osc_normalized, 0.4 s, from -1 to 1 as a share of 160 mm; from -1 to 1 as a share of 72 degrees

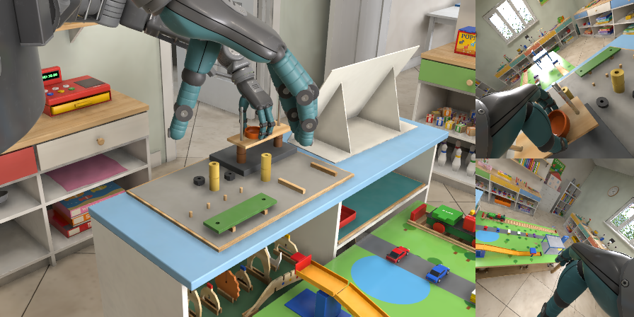R 388 -361 485, 0 0 -100, 100 0 0, 96, tips 15 -12 123, 21 106 124, 4 106 125, -13 107 122. L 498 500 107, 0 0 -100, -65 76 0, 54, tips 15 -11 124, 24 -80 125, 7 -80 125, -10 -42 56. Base. Camera 351 -829 682, 7 89 -44, 100 -7 1

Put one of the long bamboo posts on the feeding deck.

[0.000, 0.000, 0.000, 0.000, 0.000, 0.000, -1.00, 0.000, 0.000, 0.000, 0.000, 0.000, 0.000, 0.000, 0.000, 0.000, 0.000, 0.000, 0.000, 0.003, 0.000, 0.030, 0.000, 0.000, 0.000, -0.40, -0.001, 0.008, 0.000, 0.000, -0.017, 0.000, 0.000, -0.031, 0.000, 0.000, 0.010, 0.053, 0.000, 0.000, 0.000]
